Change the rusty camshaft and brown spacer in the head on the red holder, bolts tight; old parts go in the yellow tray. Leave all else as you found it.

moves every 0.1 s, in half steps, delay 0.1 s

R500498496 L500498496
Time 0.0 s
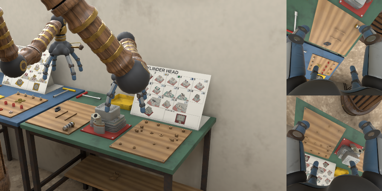C521 R481647605500600500433500574195t500390679i609500679m500609679r391500679e491582501 L391638692500600500567500426195t500610679i610500679m500390679r390500679e360600597

B502500500
B508501500
B516502499
B524503499
B530503499
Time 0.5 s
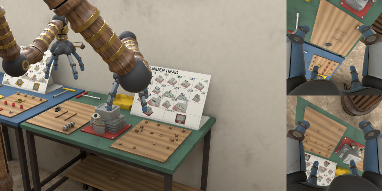C521 R485646609500600500433500575195t500390679i609500679m500609679r391500679e496582506 L395638696500600500567500425195t500610679i610500679m500390679r390500679e365600602

L502500502 B535503499
B540504498
B543505498
R498498496 B543505498
B542504499
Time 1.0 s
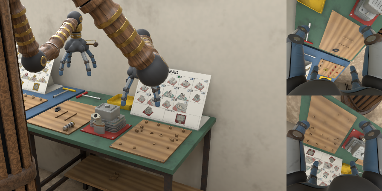C521 R502647626500600500434500575195t500390679i609500679m500609679r391500679e510582522 L411638713500600500566500425195t500610679i610500679m500390679r390500679e380600619

B541504499
B539504499
B534504498
B528503499
B521502499
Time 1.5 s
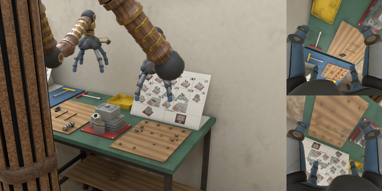C521 R516647640500600500434500575195t500390679i609500679m500609679r391500679e524582536 L426638728500600500566500425195t500610679i610500679m500390679r390500679e394600633

B513501499
B505501500
hold
hold
hold
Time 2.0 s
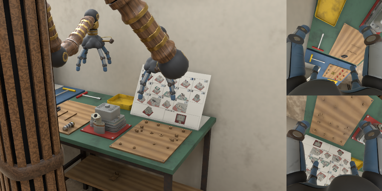C521 R517646642500600500434500575195t500390679i609500679m500609679r391500679e526582538 L427638730500600500566500425195t500610679i610500679m500390679r390500679e396600635

hold
hold
hold
hold
hold
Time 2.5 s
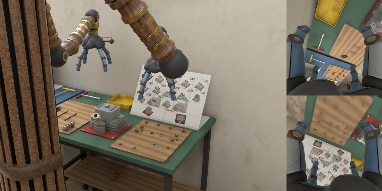C521 R518647642500600500434500575195t500390679i609500679m500609679r391500679e526582538 L428638730500600500566500425195t500610679i610500679m500390679r390500679e396600636

hold
R500506496e502506504 L500506496e504506506
R500520498e502518506 L502518498e504518506
R500526498e502526506 L502526498e502526506
R502520498e502520504 L500520498e502522504
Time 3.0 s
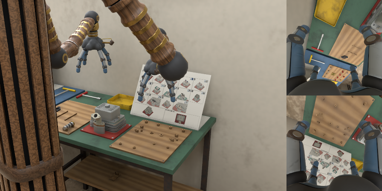C521 R517650642500600500434500575195t500390679i609500679m500609679r391500679e526586538 L428642730500600500566500425195t500610679i610500679m500390679r390500679e396604636

hold
hold
hold
hold
hold
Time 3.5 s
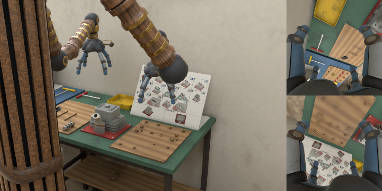C521 R518651642500600500434500575195t500390679i609500679m500609679r391500679e526587538 L428643730500600500566500425195t500610679i610500679m500390679r390500679e396605636

R496490480506504504500t500504500i496500500m500496500r504500500 L494510510500506500500t500496500i496500500m500504500r504500500
R493478460510508506500t500509500i491500500m500491500r509500500 L488520524500512500500t500490500i490500500m500510500r510500500
R491472448514510508500t500511500i489500500m500489500r511500500 L486524528500514500500t500488500i488500500m500512500r512500500
R489470444514512508500t500510500i489500500m500489500r511500500e457538427 L484524530502514500500t500490500i489500500m500511500r511500500
R491470444514512508500t500507500i489500500m500489500r511500500e443540431 L482526530502514500500t500494500i489500500m500511500r511500500
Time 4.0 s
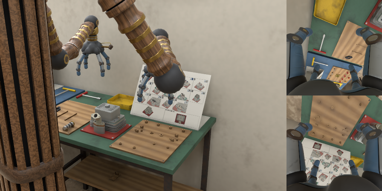C521 R516646633495599510440489580175t500402679i597500679m500597679r403500679e519594523 L425649737500600499558500418174t500597679i597500679m500403679r403500679e397604640

R491472448514512510500t500505500i489500500m500489500r511500500e451532435 L482528530502514500500t500495500i489500500m500511500r511500500
R491474450512512510500t500505500i489500500m500489500r511500500e479514436 L485530534502514500500t500495500i489500500m500511500r511500500
R491474452512510508500t500506500i489500500m500489500r511500500e505496434 L485530536502516500500t500493500i489500500m500511500r511500500
R493472450512510508500t500508500i489500500m500489500r511500500e521484426 L485530536502516500500t500492500i489500500m500511500r511500500
R493472444514512510500t500508500i496500500m500496500r504500500e529476418 L483532538502516500500t500492500i489500500m500511500r511500500
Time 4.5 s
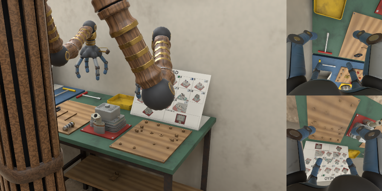C521 R513638621490596525451473583148t500412679i580500679m500580679r420500679e513598502 L421658747500600499545499411147t500587679i580500679m500420679r420500679e397601647

R491470440514512510500t500509500i496500500m500496500r504500500e535466409 L479536538502518500500t500491500i489500500m500512500r511500500
R489466434516512512500t500509500i496500500m500496500r504500500e540452397 L479538538502518500500t500491500i488500500m500512500r512500500
R487462426518514514500t500499500e544434377 L481544536502516500500t500491500i488500500m500512500r512500500
R487458422520516516500t500498500i499500500m500499500r501500500e542416365 L484546530504514500500t500491500i488500500m500512500r512500500
R487458422522516516500t500503500i499500500m500499500r501500500e536404367 L488544522504510500500t500491500i488500500m500512500r512500500
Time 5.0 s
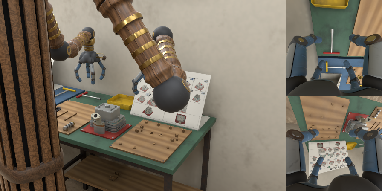C521 R510628604487589544466454582137t500419679i575500679m500575679r425500679e522583470 L416670758500600499530499405115t500573679i563500679m500438679r437500679e396597656

R487464428520514514500e522408384 L492542516502508500500t500489500i488500500m500512500r512500500
R489474444514510512500t500504500i495500500m500495500r505500500e505434414 L494542510502506500500t500488500i487500500m500513500r513500500
R493484466508504508500t500512499i480500498m500480498r520500498e501456448 L494538508t500488500i487500500m500513500r513500500
R496494486504500504500t500501500i501500500m500501500r499500500e506476480 L496534502t500487500i487500500m500513500r513500500
R498498496i506500500m500506500r494500500e508490496 L498524500t500487500i487500500m500513500r513500500
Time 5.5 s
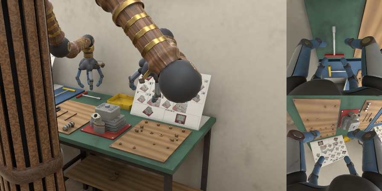C521 R507621592484582555477442579114t500430679i564500679m500564678r436500678e523567449 L415681761500600499526500403078t500554679i544500679m500457679r456500679e396594660

Rt500495500e506498502 L500512500t500487500i494500500m500506500r506500500
L500502498t500487499i495500499m500505499r505500499
L498498498t500498499i495500499m500505499r505500499
L498498496500502500500t500492497i484500494m500516494r516500494
L498498498t500496500i499500500m500501500r501500500
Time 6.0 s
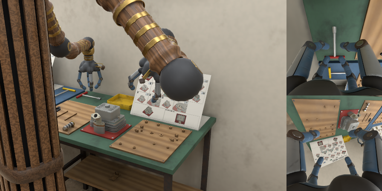C521 R507621592484582555477443579129t500425679i574500679m500574679r426500679e523567449 L415683761500600500526500403051t500540678i531500678m500469678r469500678e396595660

Lt500497501m500496501
Lt500499502
hold
Lt500498500
hold
R498500496 L498496496
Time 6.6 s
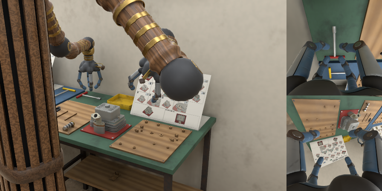C521 R507621592484582555477443579129t500425679i574500679m500574679r426500679e523567449 L415683761500600500525500403050t500535679i534500679m500465678r466500679e396594660

hold
R498498496
hold
hold
L500516498500498500500t500498500i499500500m500501500r501500500
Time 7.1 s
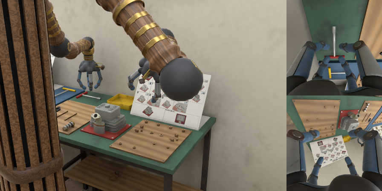C521 R507621591484582555477443579129t500425679i574500679m500574679r426500679e523567448 L415683761500600500525500403050t500535679i534500679m500465678r466500679e396595660

L500534496t500498499i497500499m500502499r503500499
L500540496502498500500t500492496i488500495m500512495r512500495
L500536498502498498500t500499500i499500500m500500501r501500500
L500534498t500495498i493500497m500507497r507500497
L500530498t500491496i487500494m500513494r513500494
